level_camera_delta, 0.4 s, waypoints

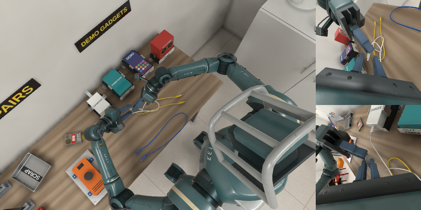R -133 944 328, -63 60 -49, -1 63 77, 11. L -163 941 317, 57 52 64, 3 76 -65, 27. Base. Camera 1053, -3 94 34, 100 3 0

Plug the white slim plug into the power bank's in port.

R501500502501501500489 L488492491499499501500 B500500500
